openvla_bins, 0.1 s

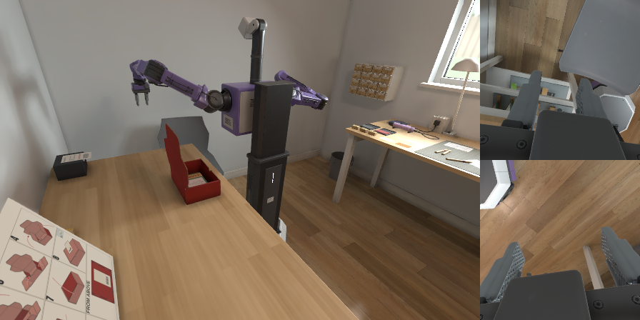R 287 -411 1783, -4 89 45, 7 -45 89, 94. L -605 -353 1455, -13 81 57, 85 -21 48, 44. Base. Camera 579, 3 -89 -45

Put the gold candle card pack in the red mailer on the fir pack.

128 128 128 128 128 128 254 128 128 128 128 128 128 118 123 128 128
